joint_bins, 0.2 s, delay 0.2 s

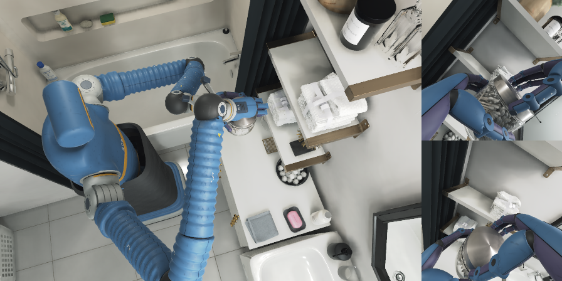R joints 140 47 -96 110 98 -80 76, 588 -137 1515, 8 26 -96, 99 -9 6, 96, tips 16 -11 142, 23 100 143, 6 102 142, -11 98 137. L joints 72 12 -47 130 8 -94 139, 587 -135 1464, 54 -84 0, -84 -54 0, 103, tips 12 15 142, 22 -103 142, 5 -104 142, -11 -105 137. Torso joints 429. Camera 396 -534 2419, 7 34 -94, 96 -27 -2

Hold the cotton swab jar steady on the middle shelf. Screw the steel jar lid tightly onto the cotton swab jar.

135 122 121 128 125 115 157 179 128 128 128 128 128 128 128 128 128 128 128 128 128 128 128 128 128 128 128 193 128 128 128 128 128 128 128 128 128 128 128 128 128
